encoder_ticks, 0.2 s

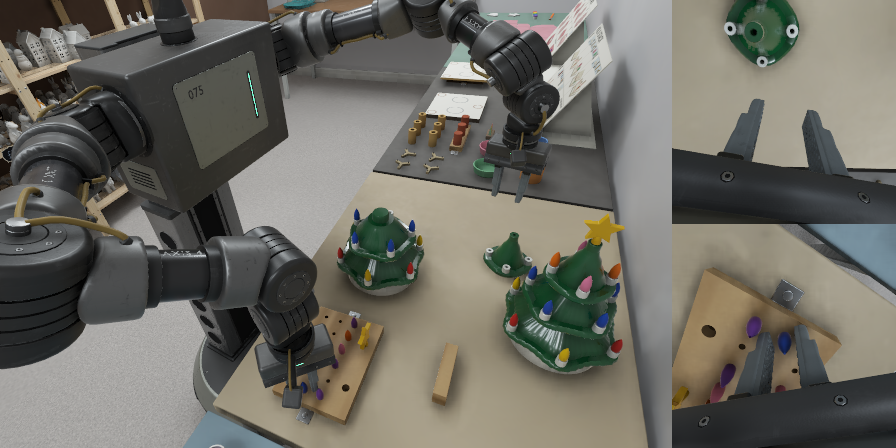R joints 101 39 -123 112 -62 -2 21, 470 -289 851, 0 0 -100, -64 -77 0, 21. L joints 108 14 -130 63 -65 31 -135, 657 242 960, 0 1 -100, -100 9 0, 38. Torso joints 720. Base. Camera 723 -514 1460, -44 64 -63, 86 51 -8
3195,2487,644,3328,1342,2028,2286,21,3279,2205,566,2768,1308,2401,511,38,720,0,0,2048

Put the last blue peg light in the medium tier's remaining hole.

3196,2488,644,3328,1342,2029,2286,9,3279,2205,566,2767,1308,2401,511,38,720,0,0,2048
